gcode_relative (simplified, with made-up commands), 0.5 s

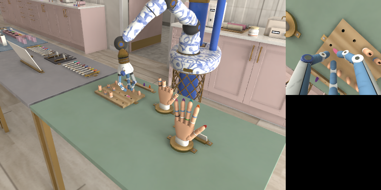R 507 -243 70, 6 18 -98, -20 -96 -18, 22, tips 0 -20 147, 17 10 147, -16 9 146. Base. Camera 1475 207 622, -82 -31 -49, -36 93 2

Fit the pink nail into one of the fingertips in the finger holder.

G91 G1 X2.5 Y4.1 Z-15.2 A-6.6 B2.9 C-11.5 S22.6
